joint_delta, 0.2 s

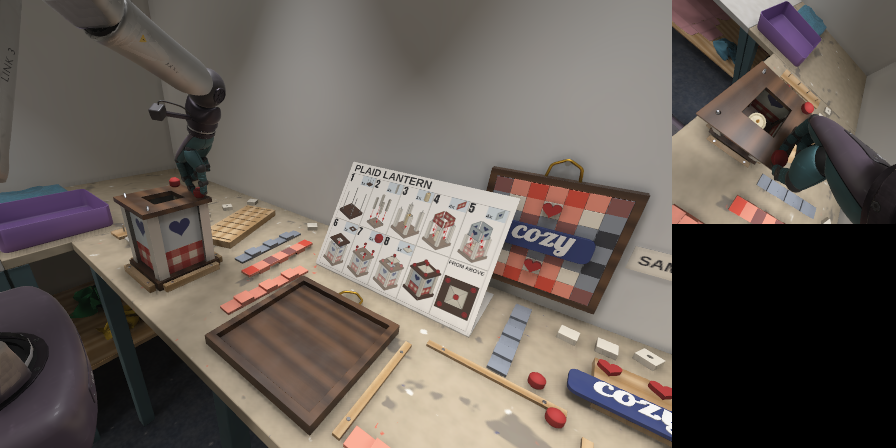R joints -40 33 -9 81 29 60 -80, 460 337 213, 4 -26 -96, -16 95 -26, 11, tips 14 28 124, 16 64 125, 6 44 64, -10 41 57, -21 40 52. Torso joints 675. Base. Camera 152 -400 466, 67 62 -41, 69 -72 4

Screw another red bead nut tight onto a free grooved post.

R397462392575481362861489t503516495i502485495m500500500r499501499l500500500 B500500500
